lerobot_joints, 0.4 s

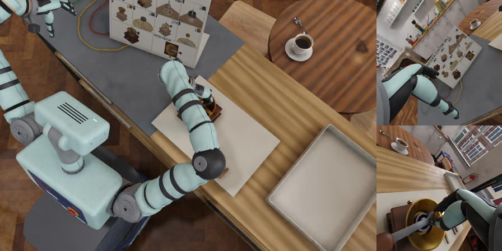R joints 147 63 -104 100 -135 136 -108, 550 -208 165, 0 0 -100, 39 -92 0, 13, tips 9 25 104, 16 47 104, 4 52 105. L joints 153 83 -69 95 160 -143 105, 445 246 371, 0 0 -100, -100 0 0, 81, tips 13 10 103, 18 -89 104, 3 -90 105. Torso joints 104. Base. Camera 199 -383 1073, 25 17 -95, 56 -83 0
{"right_j1.pos": 146.9, "right_j2.pos": 62.6, "right_j3.pos": -103.9, "right_j4.pos": 100.2, "right_j5.pos": -134.7, "right_j6.pos": 136.2, "right_j7.pos": -107.6, "right_grip.pos": 16, "right_thumb_x.pos": 9.4, "right_thumb_y.pos": 24.5, "right_thumb_z.pos": 103.7, "right_index_x.pos": 15.6, "right_index_y.pos": 47.4, "right_index_z.pos": 104.3, "right_middle_x.pos": 3.5, "right_middle_y.pos": 51.9, "right_middle_z.pos": 105.4, "left_j1.pos": 152.5, "left_j2.pos": 82.7, "left_j3.pos": -68.7, "left_j4.pos": 94.8, "left_j5.pos": 160.0, "left_j6.pos": -143.4, "left_j7.pos": 105.3, "left_grip.pos": 100, "left_thumb_x.pos": 12.7, "left_thumb_y.pos": 10.3, "left_thumb_z.pos": 103.3, "left_index_x.pos": 17.8, "left_index_y.pos": -89.0, "left_index_z.pos": 104.3, "left_middle_x.pos": 3.4, "left_middle_y.pos": -89.5, "left_middle_z.pos": 105.3, "t1.pos": 104.3, "forward.pos": 0.0, "left.pos": 0.0, "turn_left.pos": 0.0}

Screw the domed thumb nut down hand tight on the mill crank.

{"right_j1.pos": 147.0, "right_j2.pos": 62.5, "right_j3.pos": -103.9, "right_j4.pos": 100.1, "right_j5.pos": -134.7, "right_j6.pos": 136.4, "right_j7.pos": -107.5, "right_grip.pos": 22, "right_thumb_x.pos": 9.7, "right_thumb_y.pos": 21.3, "right_thumb_z.pos": 104.0, "right_index_x.pos": 15.2, "right_index_y.pos": 49.6, "right_index_z.pos": 104.4, "right_middle_x.pos": 3.3, "right_middle_y.pos": 55.1, "right_middle_z.pos": 105.8, "left_j1.pos": 152.5, "left_j2.pos": 82.7, "left_j3.pos": -68.7, "left_j4.pos": 94.8, "left_j5.pos": 160.0, "left_j6.pos": -143.4, "left_j7.pos": 105.3, "left_grip.pos": 100, "left_thumb_x.pos": 12.7, "left_thumb_y.pos": 10.3, "left_thumb_z.pos": 103.3, "left_index_x.pos": 17.8, "left_index_y.pos": -89.0, "left_index_z.pos": 104.3, "left_middle_x.pos": 3.4, "left_middle_y.pos": -89.5, "left_middle_z.pos": 105.3, "t1.pos": 104.3, "forward.pos": 0.1, "left.pos": -0.1, "turn_left.pos": 0.0}
